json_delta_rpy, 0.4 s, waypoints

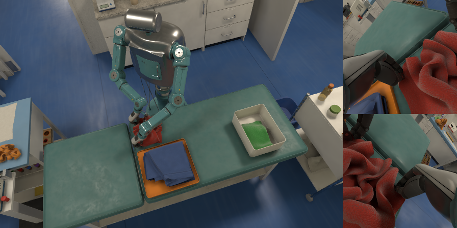R 448 35 713, -13 11 -98, 74 -65 -17, 0, tips 15 47 120, 17 55 124, 5 54 123. L 586 157 715, -13 11 -99, -74 65 17, 0, tips 13 -43 121, 18 -59 125, 4 -57 124. Base. Camera 1068 814 2253, -44 -32 -84, -49 87 -7

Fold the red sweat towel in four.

{"right": {"position": {"x": -1.8, "y": 1.0, "z": 0.9}, "rotation": {"roll": 0.0, "pitch": 0.3, "yaw": 0.0}, "thumb": {"thumb_x": 4.4, "thumb_y": 19.0, "thumb_z": -9.7}, "index": {"index_x": 2.4, "index_y": -19.0, "index_z": -9.0}, "middle": {"middle_x": -0.5, "middle_y": -5.0, "middle_z": -2.3}}, "left": {"position": {"x": -2.3, "y": 4.1, "z": -1.4}, "rotation": {"roll": 0.5, "pitch": 0.4, "yaw": 0.1}, "thumb": {"thumb_x": 6.1, "thumb_y": -22.9, "thumb_z": -11.1}, "index": {"index_x": 1.8, "index_y": 19.9, "index_z": -8.1}, "middle": {"middle_x": 0.5, "middle_y": 8.0, "middle_z": -3.9}}, "base": {"forward": -0.4, "left": 0.5, "turn_left": 0.0}}
